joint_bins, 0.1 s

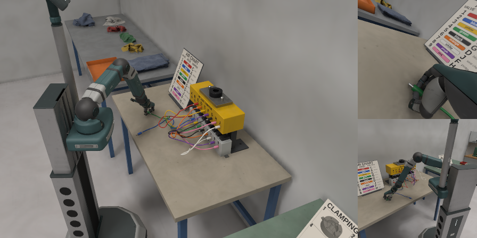R joints -66 68 86 -13 16, 294 593 816, -14 10 -99, 60 80 0, 3, tips 17 33 106, 18 58 108, 6 43 73. Torso joints 749. Base. Camera 516 -1315 2060, 0 83 -56, 100 0 -1

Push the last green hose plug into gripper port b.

128 127 129 128 128 0 129 133 125 130 123 124 128 128 128 128 128 128 128
